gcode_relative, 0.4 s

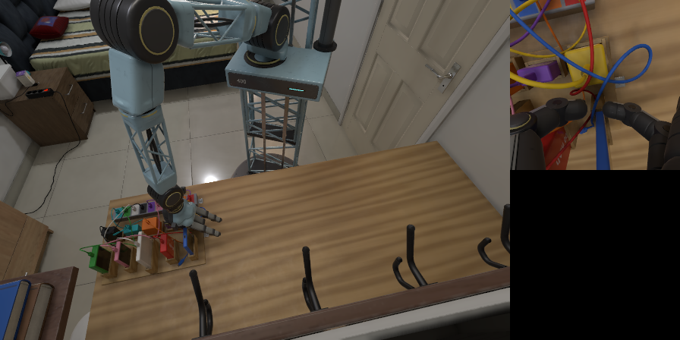R 627 -160 92, 0 0 -100, -25 97 0, 19, tips 0 -22 158, 30 121 160, 0 20 160, -30 125 157. Camera 904 253 1016, -54 -21 -81, -31 95 -4

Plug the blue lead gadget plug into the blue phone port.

G91 G1 X2.9 Y0.6 Z2.3 A0.3 B-0.1 C-0.1 S14.3
M100 (thumb) 0.0 3.4 -0.1
M100 (index) 0.0 -0.3 1.3
M100 (middle) 0.0 -4.2 -0.2
